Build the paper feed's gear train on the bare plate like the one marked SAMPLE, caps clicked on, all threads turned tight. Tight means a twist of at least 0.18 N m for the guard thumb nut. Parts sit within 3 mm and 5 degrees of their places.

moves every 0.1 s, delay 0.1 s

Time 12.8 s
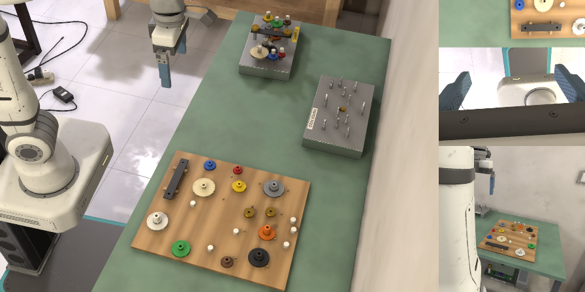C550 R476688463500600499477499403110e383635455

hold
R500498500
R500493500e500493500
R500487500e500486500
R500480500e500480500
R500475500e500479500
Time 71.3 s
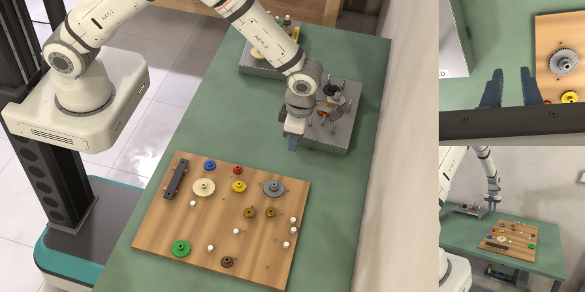C550 R547743450500600500469500405022e478626473

R474518455
R479515464
R485510475
R492504487
hold
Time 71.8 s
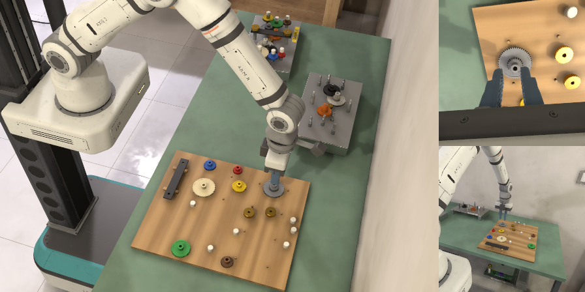C550 R536751432500600500469500405022e475628462

hold
R500500501
R500501500
R500507500
R500513500
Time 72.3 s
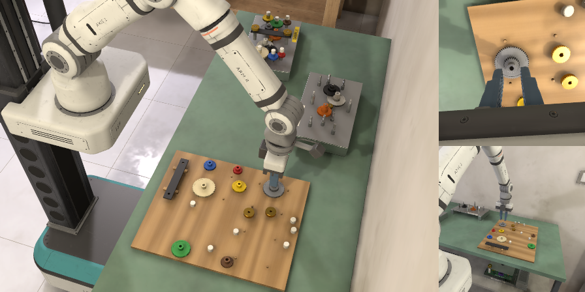C550 R536751431500600500469500405022e475628461

R499516501
R499514501
R500509501
R500504500
hold
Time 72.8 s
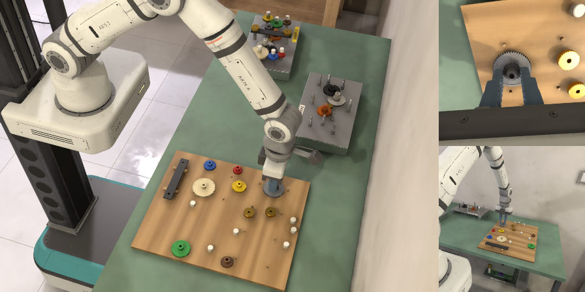C550 R535757432500600500469500405022e478632460

hold
R500500500500501500478
hold
hold
hold
hold
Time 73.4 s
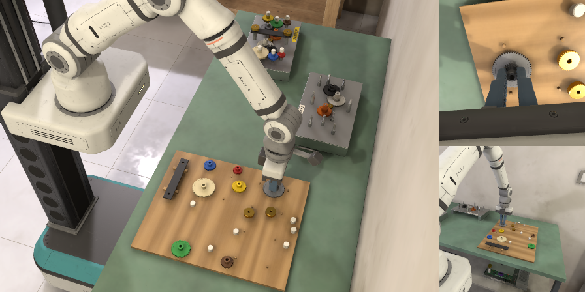C550 R535758431500600500468500405012e478632460

hold
R500488500
R501476502
R508465510
R516464520
R526470531
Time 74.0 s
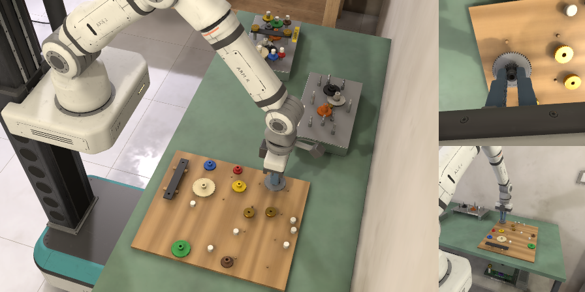C550 R537750433500600500468500405012e475628463

R531479538
R534484541
R534485542
R534485542
R534487542
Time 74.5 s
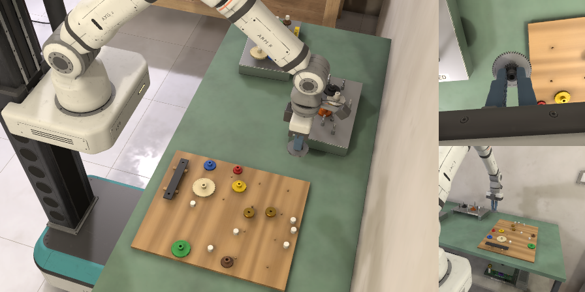C550 R552738451500600500468500405012e479627474

R534490542
R534494542
R535498542
R534502541
R529504536
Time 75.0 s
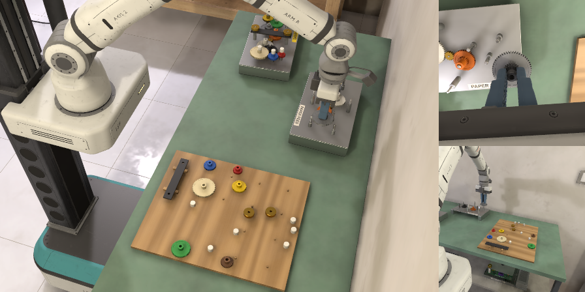C550 R570733473500600500468500405012e487635484

R522505528
R512504515
R504503505
R500502500
hold
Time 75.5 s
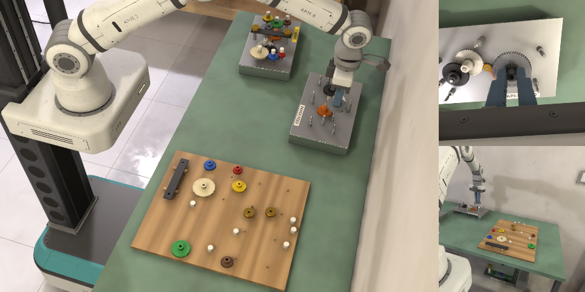C550 R580736485500600500468500405012e494643490

hold
hold
hold
hold
R499508500500499500500
R499515500
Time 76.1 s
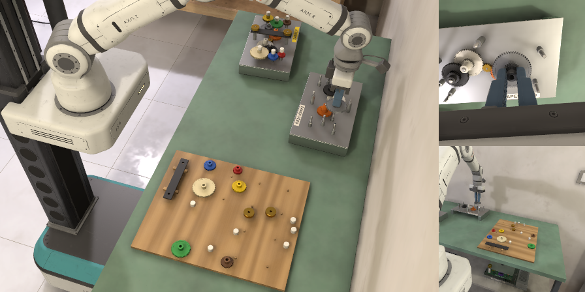C550 R580736485500600500468500405012e494643489

R499515500
R500509500
R500507500
R500506500
R500504500
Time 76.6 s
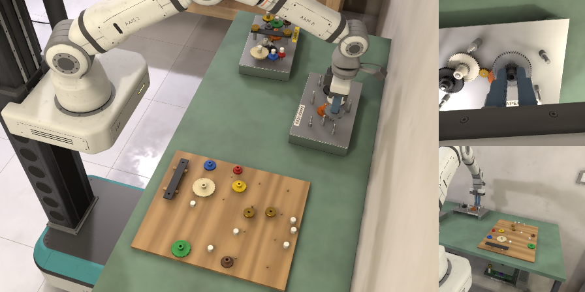C550 R580742485500600500469500405012e495645489

hold
hold
R500507500
R500514500
R500514500
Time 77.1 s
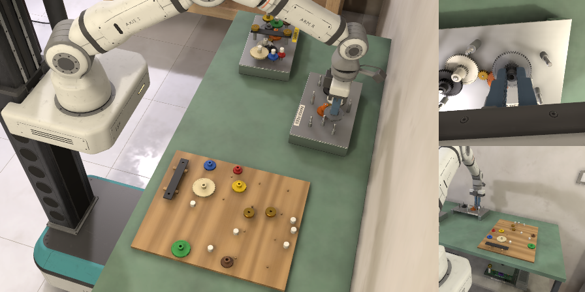C550 R580745485500600500469500405012e496646489

R500508500
R500503500
hold
hold
R500502500500500500510
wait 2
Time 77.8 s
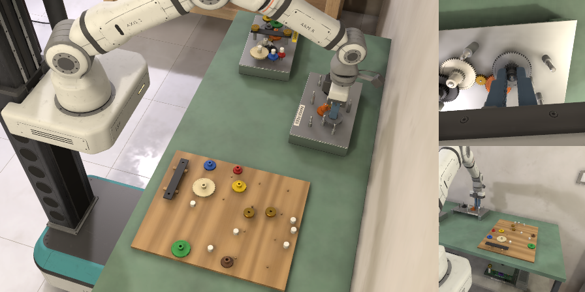C550 R580748485500600500469500405012e497648489

hold
hold
hold
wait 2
R499489500
R498477499
